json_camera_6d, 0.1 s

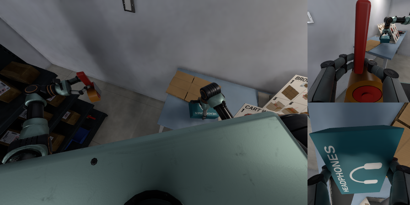R 329 46 731, 23 43 88, 3 -90 43, 108, tips 0 -63 147, 12 62 148, -12 62 148. L -389 -109 628, 90 -26 34, 36 89 -26, 16, tips 0 17 145, 12 -16 146, -12 -16 146. Base. Camera 787, 0 -43 -90
{"right": {"position": [0.329, 0.046, 0.731], "rotation": [-0.973, 0.068, 0.219, 0.034, -0.901, 0.432], "gripper": 0.108, "thumb": [0.000, -0.063, 0.147], "index": [0.012, 0.062, 0.148], "middle": [-0.012, 0.062, 0.148]}, "left": {"position": [-0.389, -0.109, 0.628], "rotation": [0.234, -0.360, -0.903, 0.361, 0.895, -0.263], "gripper": 0.016, "thumb": [0.000, 0.017, 0.145], "index": [0.012, -0.016, 0.146], "middle": [-0.012, -0.016, 0.146]}, "base": [0.000, 0.000, 0.000]}

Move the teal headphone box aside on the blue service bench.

{"right": {"position": [0.358, 0.004, 0.735], "rotation": [-0.965, 0.214, 0.149, -0.132, -0.894, 0.429], "gripper": 0.093, "thumb": [0.000, -0.039, 0.150], "index": [0.012, 0.038, 0.150], "middle": [-0.012, 0.040, 0.150]}, "left": {"position": [-0.388, -0.109, 0.626], "rotation": [0.234, -0.360, -0.903, 0.361, 0.895, -0.263], "gripper": 0.001, "thumb": [0.000, -0.001, 0.136], "index": [0.012, -0.003, 0.142], "middle": [-0.012, -0.002, 0.141]}, "base": [0.000, 0.000, 0.000]}
